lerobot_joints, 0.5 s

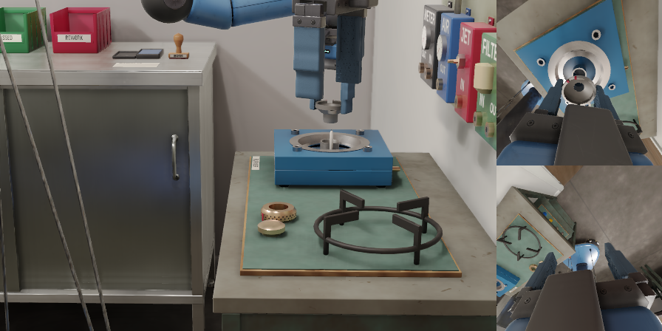R joints -12 43 68 0 -111 12, 650 -93 321, 0 0 -100, 0 -100 0, 94. L joints 48 14 83 0 -98 35, 376 548 148, 0 0 -100, 99 -12 0, 59. Torso joints 845. Base. Camera 1000 -901 475, -47 84 -28, 87 49 0
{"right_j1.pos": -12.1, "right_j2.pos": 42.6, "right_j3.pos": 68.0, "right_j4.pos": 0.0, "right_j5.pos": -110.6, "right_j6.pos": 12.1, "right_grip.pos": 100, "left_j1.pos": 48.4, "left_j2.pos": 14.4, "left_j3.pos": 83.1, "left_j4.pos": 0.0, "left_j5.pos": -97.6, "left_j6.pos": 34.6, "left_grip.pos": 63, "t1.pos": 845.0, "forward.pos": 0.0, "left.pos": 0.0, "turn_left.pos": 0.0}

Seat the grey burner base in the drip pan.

{"right_j1.pos": -12.1, "right_j2.pos": 42.6, "right_j3.pos": 68.0, "right_j4.pos": 0.0, "right_j5.pos": -110.6, "right_j6.pos": 12.1, "right_grip.pos": 100, "left_j1.pos": 48.4, "left_j2.pos": 14.4, "left_j3.pos": 81.9, "left_j4.pos": 0.1, "left_j5.pos": -96.5, "left_j6.pos": 34.6, "left_grip.pos": 52, "t1.pos": 845.0, "forward.pos": 0.2, "left.pos": 0.0, "turn_left.pos": 0.0}
